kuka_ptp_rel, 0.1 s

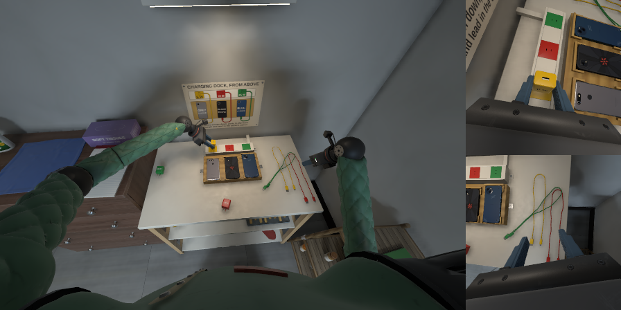R joints -6 20 17 132 33 -101 170, 567 -414 998, 45 13 -88, 26 -97 -1, 60. L joints 53 31 -71 78 -87 57 -59, 846 42 874, -1 -64 -77, -100 1 0, 38. Torso joints 857. Base. Head -6 50. Camera 139 -9 1611, 63 -7 -77, -10 -99 0

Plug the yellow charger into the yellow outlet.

L: PTP_REL {A1 -0.06, A2 -0.06, A3 -0.01, A4 -0.12, A5 0.01, A6 -0.04, A7 -0.10}
L: GRIP(27.5)
